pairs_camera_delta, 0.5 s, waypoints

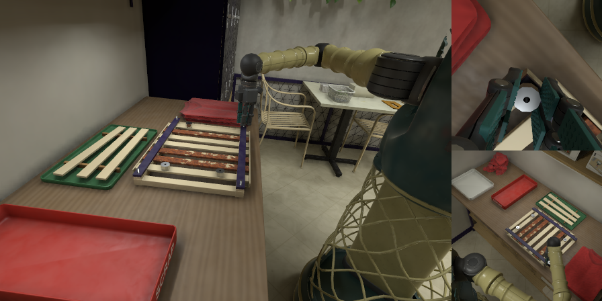R 81 -132 1042, -8 87 49, 39 48 -79, 23. Base. Camera 457, 8 -87 -49

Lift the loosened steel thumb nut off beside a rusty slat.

position x=+1 y=-11 z=-6 rotation rx=-0.6 ry=+6.5 rz=+3.7 grip=-5 | base forward=+0 left=+0 turn_left=+0.0
